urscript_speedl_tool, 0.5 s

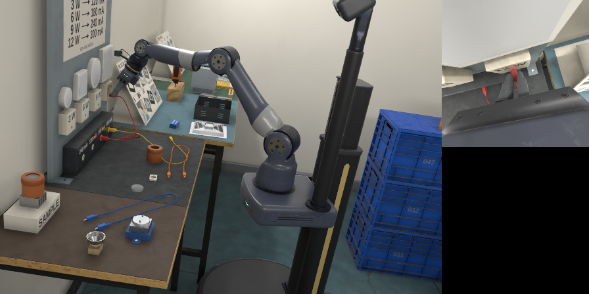R -364 519 1791, -50 87 2, 5 0 100, 11. Base. Camera 704, 5 36 93, 99 -13 0

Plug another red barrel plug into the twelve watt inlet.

speedl(in_tool([0.000, 0.000, 0.000, 0.00, 0.00, 0.00]), a=5)
rq_move(194)
set_base([0.000, 0.000, 0.000])
